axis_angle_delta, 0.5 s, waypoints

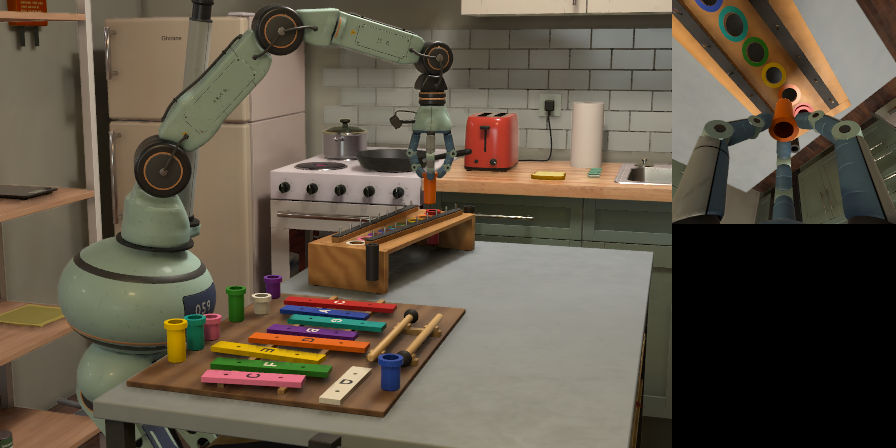R 485 289 188, 0 -1 -100, -20 98 -1, 28, tips 0 -23 146, 20 11 146, -18 10 146. Base. Camera 1011 -1837 483, -33 93 -19, 94 33 -1

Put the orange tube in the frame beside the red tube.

position: -0.1 0.7 -1.1; rotation: 0.95 0.26 -0.16 0.9; gripper: 1.4; thumb: 0.0 0.8 -0.3; index: -0.9 -0.6 -0.4; middle: 0.8 -0.7 -0.5
base: 0.0 0.0 0.0
